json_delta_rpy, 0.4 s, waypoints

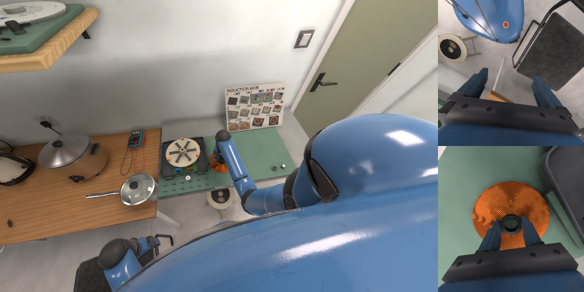R 479 -250 836, 0 0 -100, 73 69 0, 44. L 221 248 861, 0 0 -100, -20 98 0, 94. Base. Camera 94 -33 1620, 51 -26 -82, -45 -89 0

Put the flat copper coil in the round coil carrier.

{"right": {"position": {"x": 0.3, "y": 0.0, "z": 10.2}, "rotation": {"roll": -0.1, "pitch": -0.2, "yaw": 0.0}, "grip": 0.36}, "left": {"position": {"x": 0.1, "y": 0.0, "z": 0.0}}, "base": {"forward": -0.2, "left": 0.0, "turn_left": 0.0}}
